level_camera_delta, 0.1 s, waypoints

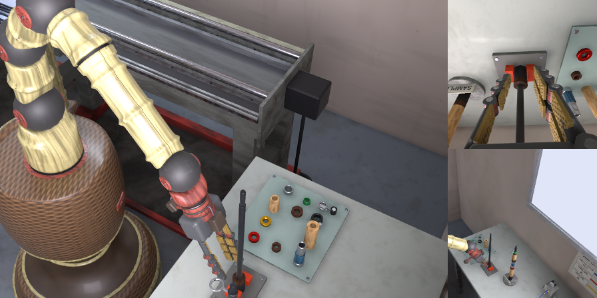R 7 1088 623, 33 92 -21, 52 1 85, 42. Camera 1166, 0 75 67, 100 0 0

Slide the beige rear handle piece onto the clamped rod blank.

R594461551501500500503
